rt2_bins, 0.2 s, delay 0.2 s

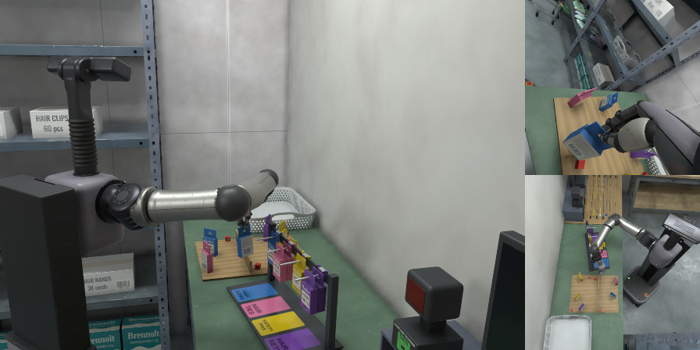R 445 -258 188, 1 0 -100, 24 97 0, 0, tips 12 34 105, 20 45 106, 6 45 105, -8 36 48. Base. Camera -660 -1033 721, 81 52 -26, 54 -84 1

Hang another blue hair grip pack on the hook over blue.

0 108 116 131 129 128 187 255 128 128 128 128 128 128 128 128 128 128 128 128 128 128 128
